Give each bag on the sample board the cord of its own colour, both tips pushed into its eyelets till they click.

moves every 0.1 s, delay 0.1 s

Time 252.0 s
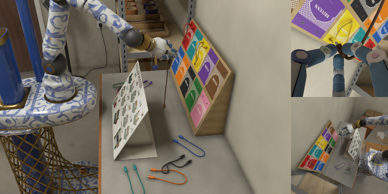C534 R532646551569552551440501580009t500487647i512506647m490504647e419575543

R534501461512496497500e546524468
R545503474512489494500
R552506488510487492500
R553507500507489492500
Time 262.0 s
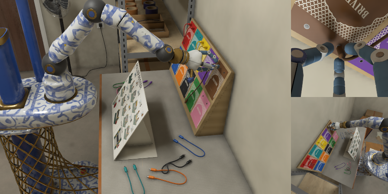C534 R577654541590535524470512595020t500481647i515509646m484509647e450592539

Rt500503499i499499500m503499499
Rt500506499i496497500m506497499
Rt500505500
Rt500504500i496498500m504498500
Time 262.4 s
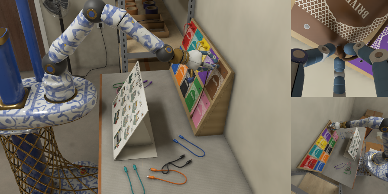C534 R577654541590535524470512595014t500485646i514508647m487507647e450592539

Rt500501500i498499499m502499499
Rt500505498i492496496m508496496
Rt500510495i485492492m515492492
Rt500513493i481490488m519490488
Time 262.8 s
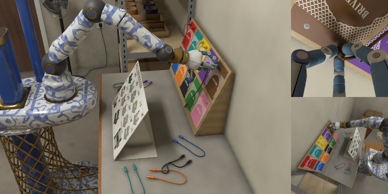C534 R577654542590535524470512595008t500489646i512506646m489505646e450592539

Ri482491489m518491489
hold
hold
R501500500
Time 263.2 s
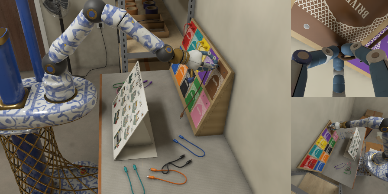C534 R577654542590535524470512595006t500491645i512505646m490504646e450592539

R502501500
R504501500
R505502500
R506503501
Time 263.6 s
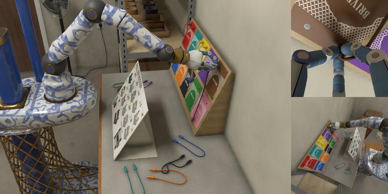C534 R577654541591535524470512595006t500491645i511505646m490504646e451592539

R506503501
R506503501
R506503501
hold
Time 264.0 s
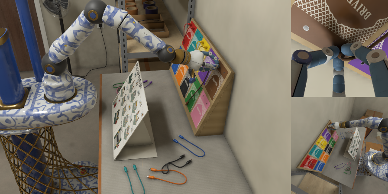C534 R578654542591535524470512595005t500491645i511505646m490504646e452593539

hold
R500500500
R496499500
hold
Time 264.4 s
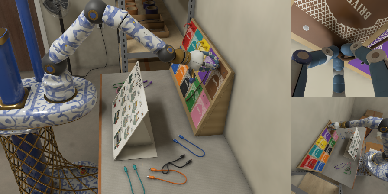C534 R578654542590535524470512595006t500491645i511505646m490504646e451593539

R497499500
hold
hold
hold
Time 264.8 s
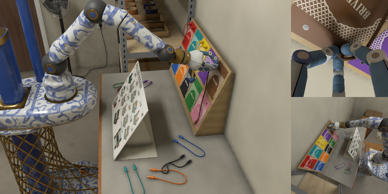C534 R578654542591535524470512595006t500491645i511505646m490504646e451593539

hold
hold
hold
hold
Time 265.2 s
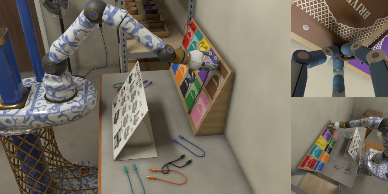C534 R578654542591535524470512595006t500491645i511505646m490504646e451593539

hold
hold
R499499500
Rt500502498i490496494m510496494
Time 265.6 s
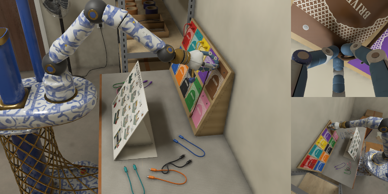C534 R578654542591535524470512595006t500491645i511505646m490504646e451593539

Rt500483502i509507500m491508500
R498499500t500473502i525516501m474517501
R496498499t500468502i528518501m471519501
R494498498t500478500
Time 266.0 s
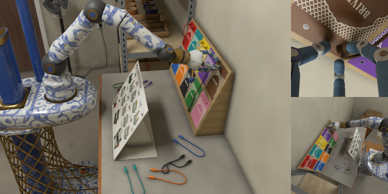C534 R577654542591535524470512595041t500471647i525514647m476514647e451593539

R486495495
R478490492501501501500i503502500m497502500
R474488492507509504500
R475489493513518508500
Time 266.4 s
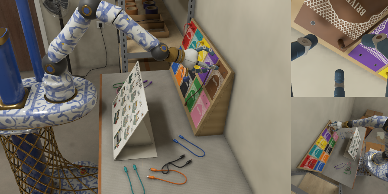C534 R570651539591536522473510596076t500454647i540523647m460523647e446589539

R479494496515522510500
R483499497515522510500
R487506499516521511500
R491512500516520512500
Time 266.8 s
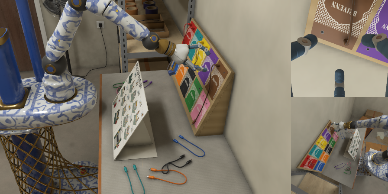C534 R561650536589546503505485599076t500454647i540523647m460523647e436582544

R494517501516520513500
R496521503517520513500
R497522503517520513500
R497522502517520513500
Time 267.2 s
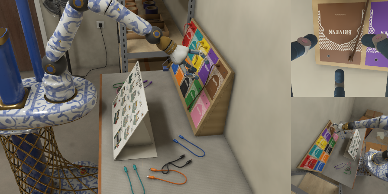C534 R558658536577563491538465586076t500454647i540523647m460523647e436582544

R496522502518520513500
R496522502518520514500
R497522501519520514500
R498522501519520514500
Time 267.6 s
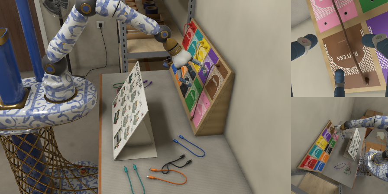C534 R556669537559580490570457557076t500454647i540523647m460523647e443586542

R501521500521521514500
R504518501522521513500
R508512501516515509500
R510507501509508504500
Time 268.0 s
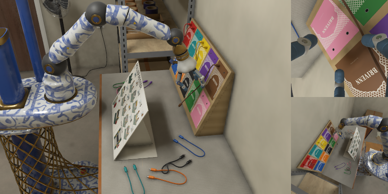C534 R556678538539592501590461518075t500454647i540523647m460523647e453595537

R507503500504503501500
hold
hold
hold
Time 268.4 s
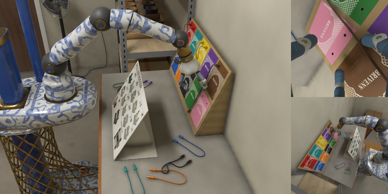C534 R559679538537593505592463512075t500454647i540523647m460523647e457599535

hold
hold
hold
hold
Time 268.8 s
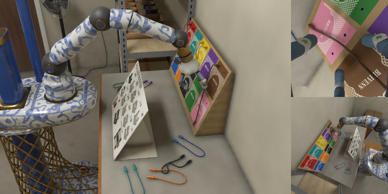C534 R559679538537593505592462512075t500454647i540523647m460523647e457599535

hold
R507501503t500503500i497498500m503498500
R515502506t500509500i492496500m508495500
R516504505t500512500i489494500m511494500
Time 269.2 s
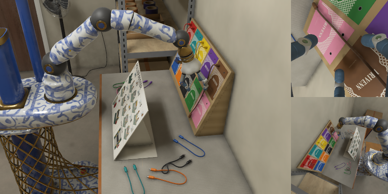C534 R561679539537593505592462512072t500456647i538522647m462522647e458600536

R512505503t500512500i489494500m511494500
R505510501t500512500i489494500m511494500
R499515500t500512500i489494500m511493500
R497513500500500500500t500512500i489494500m511493500
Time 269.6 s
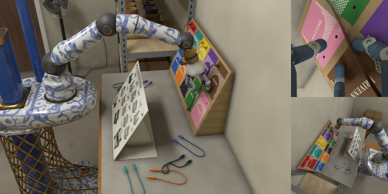C534 R565683540537593505592463512042t500471647i526515647m475515647e462605537

R497509499t500512500i489493500m511494500
R497510499t500504499i495497498m505497498
R497511500t500502500i498499499m503499499
R497512500t500501499i498499499m502499499
